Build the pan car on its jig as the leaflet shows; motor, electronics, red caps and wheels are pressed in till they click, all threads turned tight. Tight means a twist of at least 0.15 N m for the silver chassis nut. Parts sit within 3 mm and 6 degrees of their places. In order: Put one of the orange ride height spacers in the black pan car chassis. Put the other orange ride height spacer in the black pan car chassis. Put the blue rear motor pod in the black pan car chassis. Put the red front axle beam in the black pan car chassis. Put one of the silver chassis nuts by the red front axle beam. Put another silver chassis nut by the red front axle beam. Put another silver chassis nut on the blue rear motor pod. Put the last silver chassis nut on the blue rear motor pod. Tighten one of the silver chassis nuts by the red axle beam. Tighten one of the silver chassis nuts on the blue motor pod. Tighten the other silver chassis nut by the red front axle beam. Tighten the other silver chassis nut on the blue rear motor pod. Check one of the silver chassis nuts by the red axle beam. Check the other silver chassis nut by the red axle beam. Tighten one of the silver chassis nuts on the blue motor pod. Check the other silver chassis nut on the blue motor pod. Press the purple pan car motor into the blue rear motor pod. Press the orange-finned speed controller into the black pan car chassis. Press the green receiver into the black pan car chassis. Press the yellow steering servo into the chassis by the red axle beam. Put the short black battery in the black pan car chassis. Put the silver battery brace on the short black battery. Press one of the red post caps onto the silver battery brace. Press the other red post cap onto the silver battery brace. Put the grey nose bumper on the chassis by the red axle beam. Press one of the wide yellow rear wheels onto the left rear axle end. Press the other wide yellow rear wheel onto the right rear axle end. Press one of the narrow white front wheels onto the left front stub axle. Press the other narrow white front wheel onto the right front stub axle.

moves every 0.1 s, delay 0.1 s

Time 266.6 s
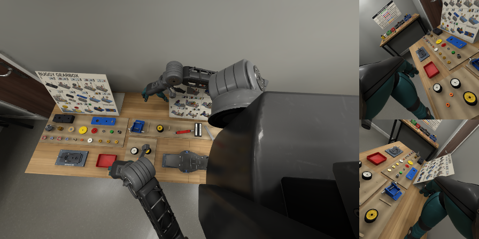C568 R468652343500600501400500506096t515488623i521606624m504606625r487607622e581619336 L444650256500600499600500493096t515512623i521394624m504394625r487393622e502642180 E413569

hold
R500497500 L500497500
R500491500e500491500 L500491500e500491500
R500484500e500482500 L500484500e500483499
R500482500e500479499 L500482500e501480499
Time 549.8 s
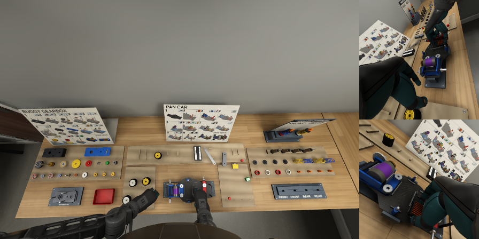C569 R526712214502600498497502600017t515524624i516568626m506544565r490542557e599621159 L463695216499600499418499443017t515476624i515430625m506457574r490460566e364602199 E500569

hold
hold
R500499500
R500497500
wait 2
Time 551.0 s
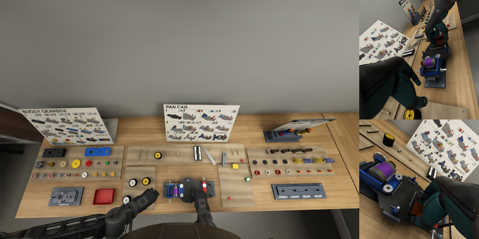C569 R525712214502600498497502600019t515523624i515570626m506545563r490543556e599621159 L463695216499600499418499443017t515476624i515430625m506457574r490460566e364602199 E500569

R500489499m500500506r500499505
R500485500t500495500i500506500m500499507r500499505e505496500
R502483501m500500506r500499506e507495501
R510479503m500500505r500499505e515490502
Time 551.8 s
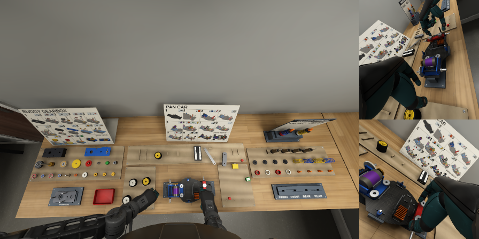C569 R534699216502600498496502600032t515514624i515579626m506544574r490540565e611613161 L463695216499600499418499443017t515476624i515430625m506457574r490460566e364602199 E500569

R562496516501495500500e552456545
R561499517501496500500e546455553
R560500516500496500500e539453560
R560500515500495500500e531451570
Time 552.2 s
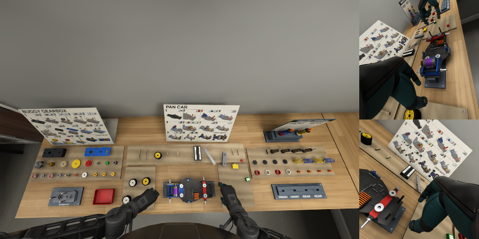C569 R560696223502600499489501599032t515514624i515579626m506544574r490540566e633595179 L463695216499600500418499443017t515476624i515430625m506457574r490460566e364602199 E500569

R561501516500495500500e520452569
R563505517500495500500e510459555
R561512516500496500500e504469535
R554523513500496499500
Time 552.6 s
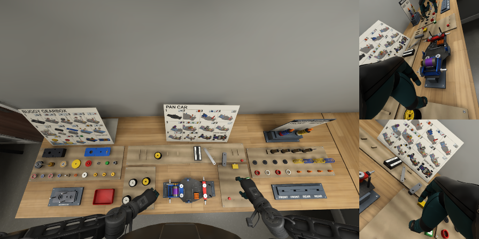C569 R582696229501600499483501599032t515514624i515579626m506544574r490540566e643575205 L463695216499600500418499443017t515476624i515430625m506457574r490460566e364602199 E500569

R544532510500497499500
R531532507500498500500
R520526504
R510515502
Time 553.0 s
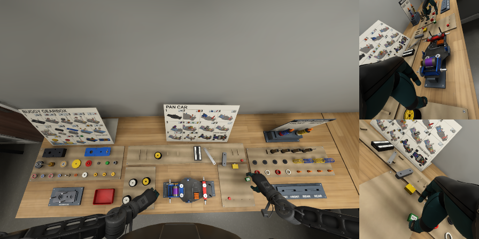C569 R606709234502600499477502597032t515514624i515579626m506544574r490540566e644578204 L464697215499600499418499443017t515476624i515430625m506457574r490460566e365604197 E500569

hold
hold
R500500500
R500501500t500505500i500494500
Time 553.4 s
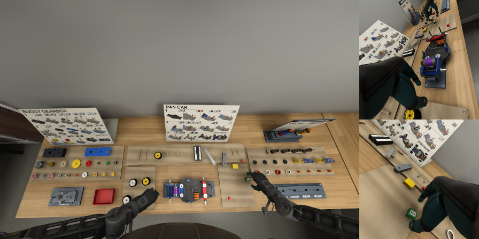C569 R609713234502600499477502597032t515514624i515579626m506544574r490540566e643581201 L464697215499600499418499443017t515476624i515430625m506457574r490460566e365604197 E500569

R501507502500498500500
R501514503500497500500t500505500i500493499
R501517502t500504500i500493499
R500515500t500504500i500494500
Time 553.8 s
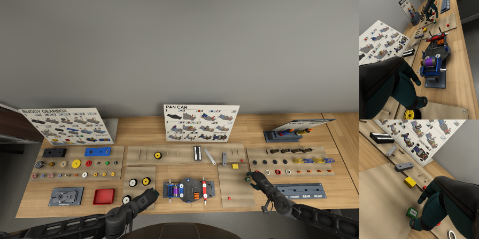C569 R609716235502600499475502597025t515519624i515573626m506544574r490540566e642584199 L464697215499600499418499443017t515476624i515430625m506457574r490460566e365604197 E500569

R500509500t500504500
Rt500504500i500495500
Rt500505500i500494500
R500500500t500505500i500494500
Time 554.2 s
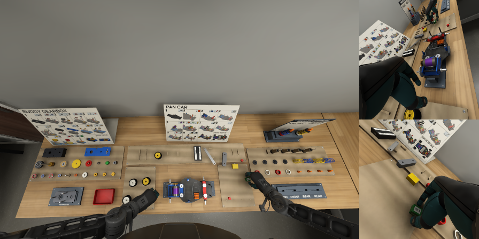C569 R610720235502600499475502597017t515524625i515567626m506544574r490540566e641588196 L464697215499600499418499443017t515476624i515430625m506457574r490460566e365604197 E500569

Rt499505500i500494500
Rt499505500i500494500
Rt500501500i500498500
Rt501505499i501495498m500500499
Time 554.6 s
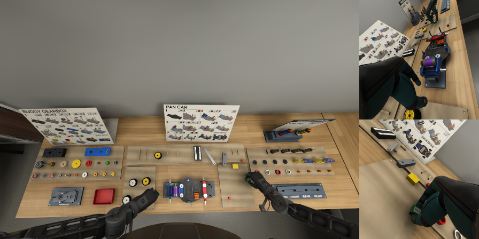C569 R610720235502600499475502597009t515528625i515561626m506544574r490540566e641588196 L464697215499600499418499443017t515476624i515430625m506457574r490460566e365604197 E500569

Rt501509497i501491496m500500497r500500497
hold
Rt501510497i502491497m500500497r500500497
Rm500500497r500500497
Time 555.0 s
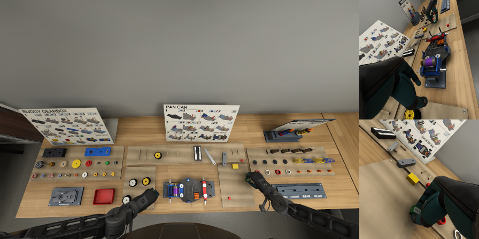C569 R610720235502600499475502597008t515529624i516559625m506544572r490540563e641588196 L464697215499600499418499443017t515476624i515430625m506457574r490460566e365604197 E500569

R500500501m500500497
R501500501i501491498m500500497r500500497
hold
Rm500500497r500501497
